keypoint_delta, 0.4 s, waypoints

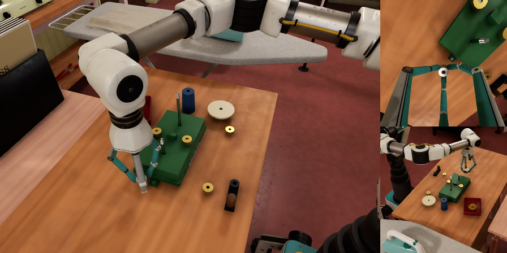R -121 541 364, 0 100 0, 98 0 -21, 19, tips 0 -16 198, 14 8 199, -14 9 199. Camera 598, -1 70 71, 100 1 0

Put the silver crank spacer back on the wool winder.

R539418584516500485486500514t500510497i486492495m515491494
